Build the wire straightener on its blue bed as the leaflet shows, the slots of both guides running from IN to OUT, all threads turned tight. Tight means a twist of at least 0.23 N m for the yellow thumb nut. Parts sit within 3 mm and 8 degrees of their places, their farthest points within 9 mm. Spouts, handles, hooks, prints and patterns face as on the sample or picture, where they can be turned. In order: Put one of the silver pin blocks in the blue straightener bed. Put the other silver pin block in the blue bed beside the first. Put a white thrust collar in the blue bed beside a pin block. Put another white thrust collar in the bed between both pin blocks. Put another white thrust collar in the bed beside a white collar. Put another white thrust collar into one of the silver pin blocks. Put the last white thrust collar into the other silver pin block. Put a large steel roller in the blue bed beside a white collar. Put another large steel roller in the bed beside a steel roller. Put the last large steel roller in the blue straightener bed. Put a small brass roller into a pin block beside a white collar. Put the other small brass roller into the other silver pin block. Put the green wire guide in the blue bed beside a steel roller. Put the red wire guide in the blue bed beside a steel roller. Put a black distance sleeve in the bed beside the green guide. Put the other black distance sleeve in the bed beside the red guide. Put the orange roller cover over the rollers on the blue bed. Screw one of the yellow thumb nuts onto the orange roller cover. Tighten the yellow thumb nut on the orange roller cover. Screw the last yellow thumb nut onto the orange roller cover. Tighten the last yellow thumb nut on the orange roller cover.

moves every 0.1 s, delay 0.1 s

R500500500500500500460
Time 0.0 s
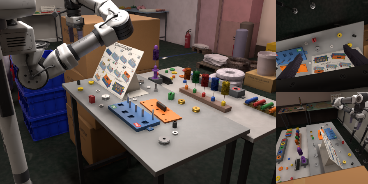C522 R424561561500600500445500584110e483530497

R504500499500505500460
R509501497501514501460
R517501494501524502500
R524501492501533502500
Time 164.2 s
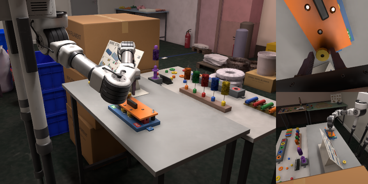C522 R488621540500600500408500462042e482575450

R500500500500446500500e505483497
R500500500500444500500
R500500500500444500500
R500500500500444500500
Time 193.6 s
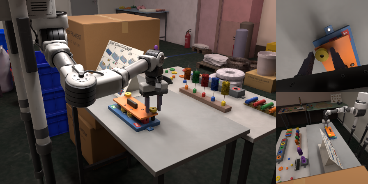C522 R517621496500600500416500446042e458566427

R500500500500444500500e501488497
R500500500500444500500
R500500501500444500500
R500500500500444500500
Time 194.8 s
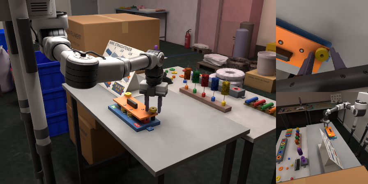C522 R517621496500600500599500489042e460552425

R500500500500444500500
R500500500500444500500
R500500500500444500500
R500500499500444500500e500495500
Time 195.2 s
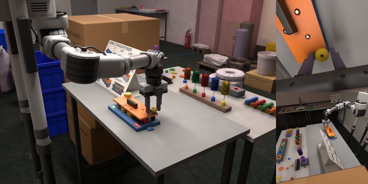C522 R517621496500600500576500565042e461548425

R500500500500444500500
R500500500500444500500
R500500500500444500500
R500500500500444500500e500496500
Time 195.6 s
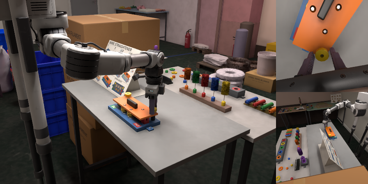C522 R517621496500600500505500600042e461546426

R500500500500443500500
R500500500500446500460
R500500500500459500460
R500500500500474500460
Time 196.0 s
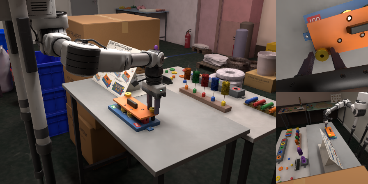C522 R517621496500600500437500577039e462544426

R500500500500487500461
hold
hold
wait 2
R500500500500523500500e499506499
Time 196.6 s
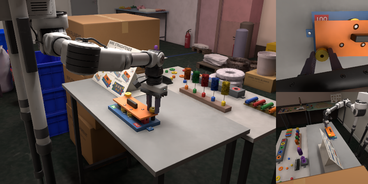C522 R517621496500600500428500570032e462543426

R500500500500547500500
R500500500500557500500
R500499500500557500500
R500499500500557500500e499506499
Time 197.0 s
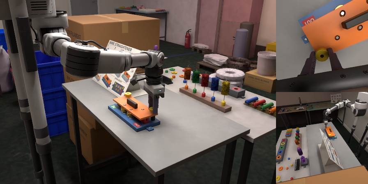C522 R517621496500600500484500599032e461546426

R500499500500558500500
R500499500500558500500e499509500
R500499500500558500500
R500499500500558500500
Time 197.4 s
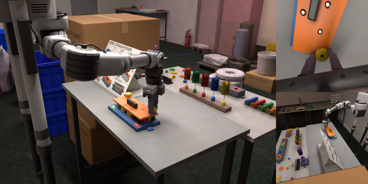C522 R517621496500600500562500578032e461549425

R500499500500557500500
R500499500500557500500e498509499
R500499499501558500500
R500499499501558500500
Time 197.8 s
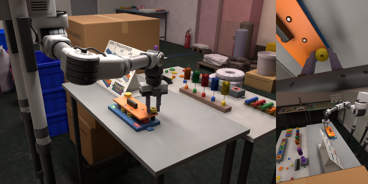C522 R517621496500600500600500506032e460552425

R500499499500557500500
R500499499500557501500e499511501
R500499500500558501500
R500499499500558500500
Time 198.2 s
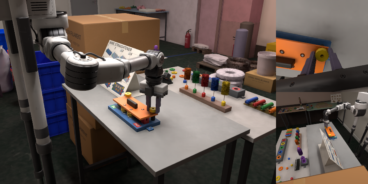C522 R517621496500600500571500430032e459556425

R500499499500557500500
R500499499500557500500
R500499500500558500500e498514501
R500499500501558500500
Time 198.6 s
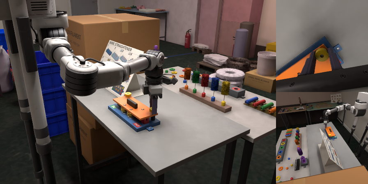C522 R517622496500600500496500400032e459560426

R500499500501558500500
R500498499500557500500
R500498499501557500500
R500498500501558500500e497517503
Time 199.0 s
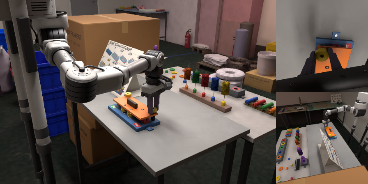C522 R517622496500600500423500436032e458565426

R500498500500558500500
R500498500500557500500
R500498499500554500510
R500498499500535500500
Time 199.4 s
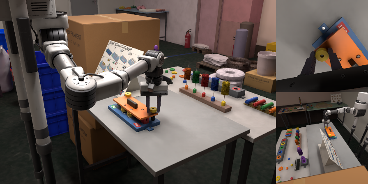C522 R517622496500600500401500514032e457572428

hold
R500499500
R500501501500496500500
R500501501500477500500
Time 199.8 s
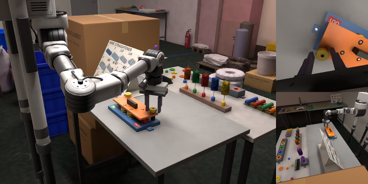C522 R517621496500600500406500534042e457572428

R500500500500457500500
R500500500500446500500e502488497
R499500500500444500500
R500500500500444500500
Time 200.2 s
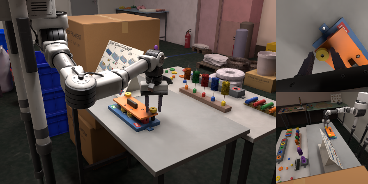C522 R517621496500600500404500473042e458568427

R500500500500444500500
R500500501500444500500
R500500500500444500500
R500500500500444500500e501492499
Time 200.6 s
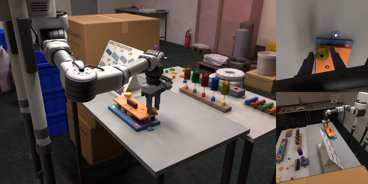C522 R517621496500600500454500411042e459561426

R500500500500444500500
R500500500500444500500
R500500500500444500500
R500500500500444499500
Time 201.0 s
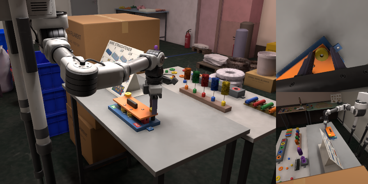C522 R517621496500600500533500405042e460557425

R500500500500444500500
R500500500500444500500e501494500
R500500500500444500500
R500500500500444500500
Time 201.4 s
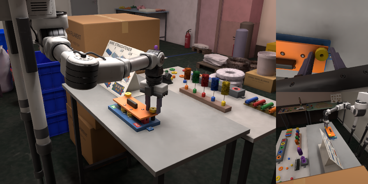C522 R517621496500600500591500459042e460553425

R500499500500444500500
R500500500500444500500
R500500500500444500500e500496500
R500500500500444500500
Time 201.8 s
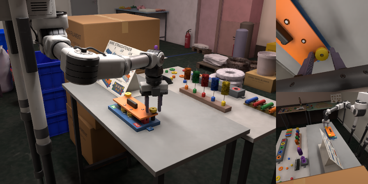C522 R517621496500600500592500539042e461549425

R500500500500444500500
R500500500500444500500
R500500501500444500500e500495499
R500500500500444500500
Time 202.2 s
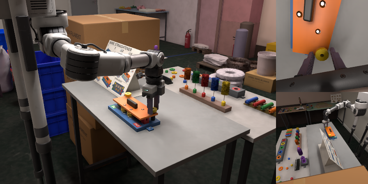C522 R517621496500600500535500594042e461546426

R500500500500444500500
R500499500500444500500
R500500500500446500460e501497500
R500500500500459500460
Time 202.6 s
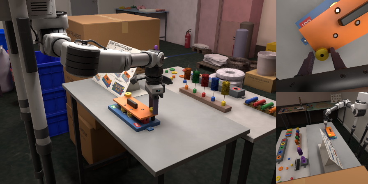C522 R517621496500600500456500590042e461544426

R500500500500474500460
R500500500500487500500
R500500500500496500467
hold
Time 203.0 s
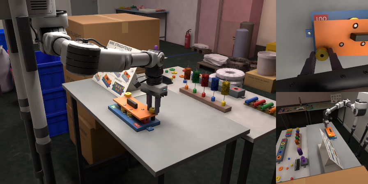C522 R517621496500600500428500570032e461544426

hold
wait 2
R500500500500523500500
R500500500500546500500
R500500500500556500500e499508500
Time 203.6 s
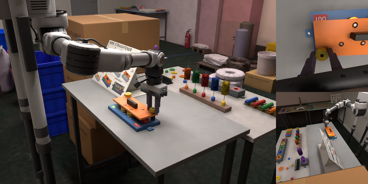C522 R517621496500600500446500584032e461544426

R500500500500557500500
R500500500500557500500
R500500500500557500500
R500500500500557501500e499507499
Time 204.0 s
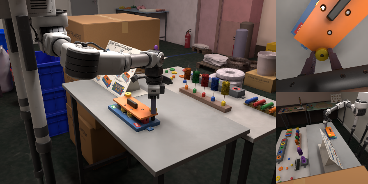C522 R517621496500600500525500597032e461547425

R500500500500557501500
R500500500500557500500e498509499
R500499500500557500500
R500499500500557500500
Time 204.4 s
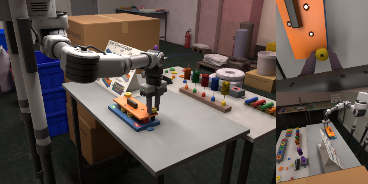C522 R517621496500600500588500547032e460550425

R500499500500558500500e498511500
R500499500500558500500
R500499500500557500500
R500499500500557500500
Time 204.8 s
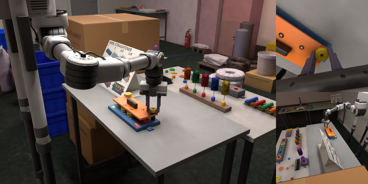C522 R517621496500600500594500466032e460554425

R500499500501557500500e498512501
R500499500501557500500
R500499500501557500500
R500499500501557500500e498513502
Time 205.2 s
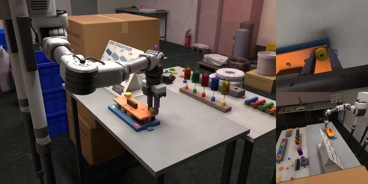C522 R517621496500600500539500408032e459559426

R500499500501557500500
R500499500501557500500
R500499499501557500500e497514502
R500499499501557500500
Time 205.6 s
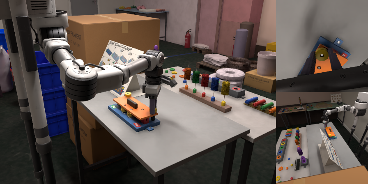C522 R517622496500600499458500409032e458564426

R500499499501558500500
R500499499500558500500e497517504
R500499499500557500500
R500499499500557500500
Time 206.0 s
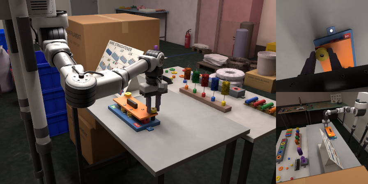C522 R517622497500600500405500470032e457571428

R500499499500553500510
R500498499500534500500
R500498499500513500500
hold
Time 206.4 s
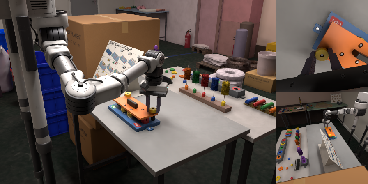C522 R517622496500600500405500530033e456575429

hold
hold
R500501501500496500500
R500501500500478500500
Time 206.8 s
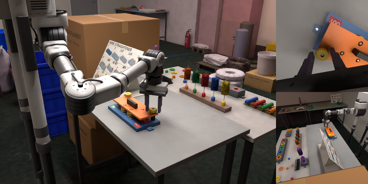C522 R517621496500600500405500530042e456575429

R500500500500458500500
R500500500500447500500e502487496
R500500501500445500500
R500500500500445500500
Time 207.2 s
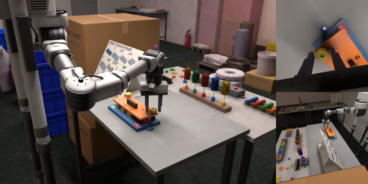C522 R517621496500600500404500471042e457570427

R500500500500446500500
R500500500500446500500
R500500500500445500500
R500500500500445500500e501490498
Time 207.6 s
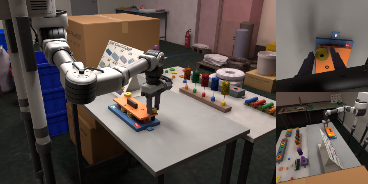C522 R517621496500600499454499411042e458563426

R500499500501448500460
R500500501501460500460
R500500500500474500460
R500500500500487500466
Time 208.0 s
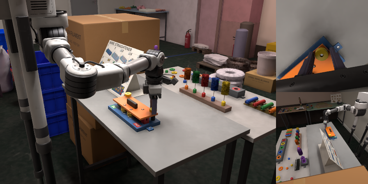C522 R517621496500600500518500402033e459559426

hold
hold
hold
hold
R500500499500520500500
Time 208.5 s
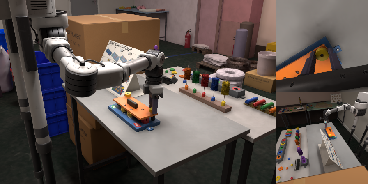C522 R517621496500600500525500403032e459559426

R500500499500541500500
R500500499500550500500e498513502
R500500499500551500500
R500500500500550500500
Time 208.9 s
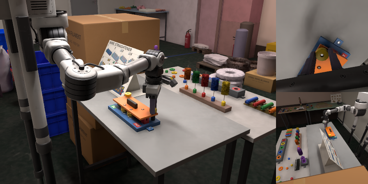C522 R517621496500600500461500408032e458564426

R500500500500550500500
R500500500500551500500e498515503
R500500500500551500500
R500500500500550500500
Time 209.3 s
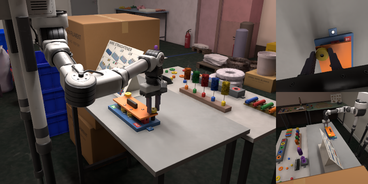C522 R517621496500600500409500458032e457569427

R500500500500550500500
R500500500501551500500
R500500500501547500510e497516505
R500500500500530500500
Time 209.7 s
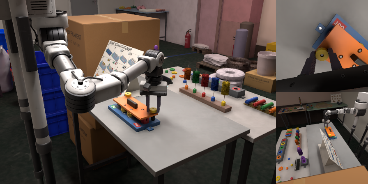C522 R517621496500600500404500528032e456575429

hold
R501499500500502500500
hold
R500500500
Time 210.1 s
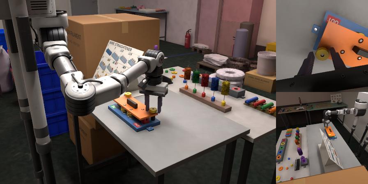C522 R517621496500600500407500538042e456576429

R499501500500496500500
R500500500500478500500
R500500500500458500500
R500500500500448500500
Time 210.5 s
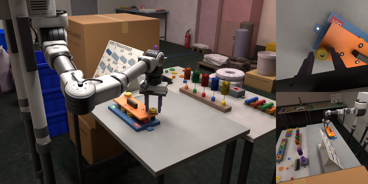C522 R517621496500600500400500508042e457573428

R500500500500446500500e502486496
R500500500500445500500
R500500500500445500500
R500500500500446500500
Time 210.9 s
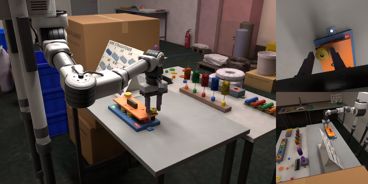C522 R517621496500600500425500434042e458566427

R500500500500446500500
R500500500500446500500e502489499
R500499500500446500500
R500500501500445500500
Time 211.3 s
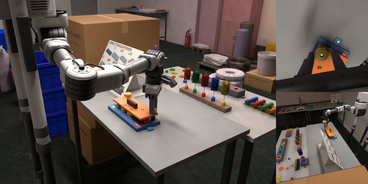C522 R517621496500600500493500400042e459561426

R500500501500445499500
R500500500500446499500e501491499
R500500500500446500500
R500500500500446500500
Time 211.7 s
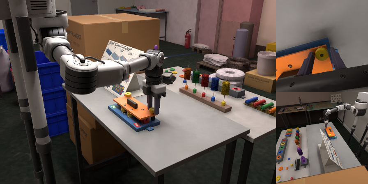C522 R517621496500600500567500425042e459556425

R500500500500446500500
R499500500500445500500e501492500
R500500500500445500500
R500500500500446500500
